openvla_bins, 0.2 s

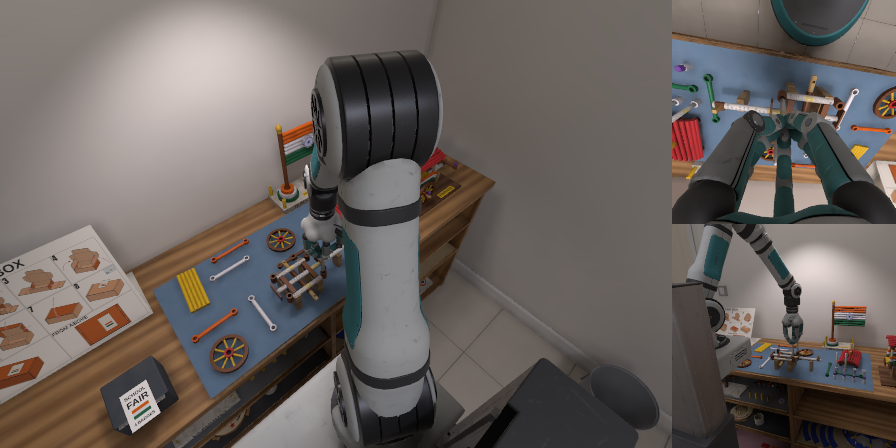R -37 75 874, -3 69 73, -100 -8 3, 5, tips 0 -10 146, 9 -3 147, 6 9 146, -6 9 147, -10 -3 147. Base. Camera 887, 0 -67 -74

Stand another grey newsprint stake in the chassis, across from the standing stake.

128 130 131 128 128 128 0 128 128 128 128 128 128 128 128 128 128 128 128 128 128 128 128 128 128
